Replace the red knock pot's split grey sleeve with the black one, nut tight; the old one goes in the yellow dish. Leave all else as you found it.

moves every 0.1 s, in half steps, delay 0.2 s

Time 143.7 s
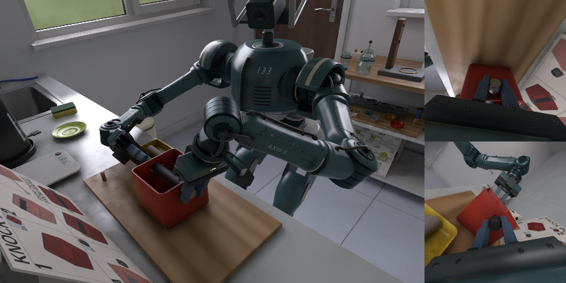C532 R453606395568500427465412468026e432615507 L481609363465593514428483433026e565594367

R508500494
R509500491
R509500491
R507500492
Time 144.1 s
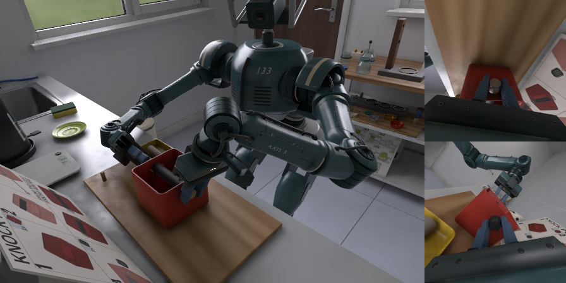C532 R454606393568500427466412468026e432616506 L481609363465593514428483433026e565594367

R504500496
hold
hold
R502502498536500468504 L498500498481500521500
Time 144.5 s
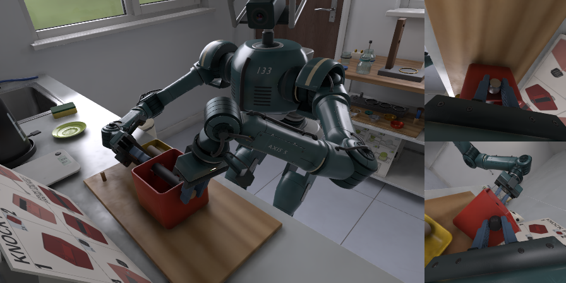C532 R456606392569500427466412468026e433616504 L481609363465593514428483433026e565594367

R502502498570500433500e484462503 L494498496461498543500e580524493
R504502498585500418500 L496498494453498553500
R502502500585500416500 L494498496453500553500
R502502500585500414500 L496496494453500551500
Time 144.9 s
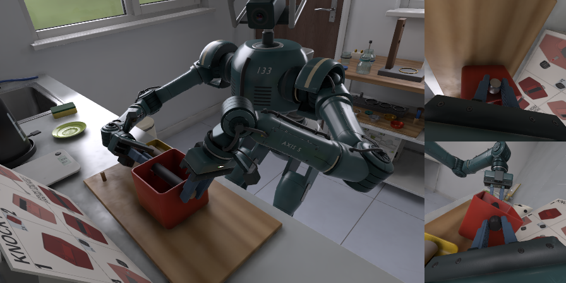C532 R456606391568501427442441444027e431612505 L481609362447585496435457438026e573596367

R502502500583500415500 L496496494453500549500
R502502500585502414500e490464501 L496496494453498551500
R502502500583502417500 L496494494453498551500
R500502500579502421500 L498494494457500547500
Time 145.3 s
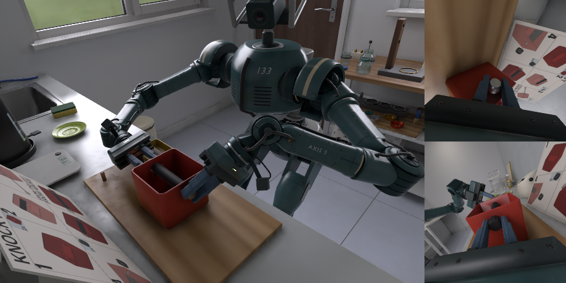C532 R456606391569502427429525434027e429606505 L480608362420553471459417461026e592603369

R500504498573502425500e494466496 L498494496459500545500
R500502498551502449500 L500496498470500532500
R498502498523502479515
R498502500487500517500 L498502498509500489500
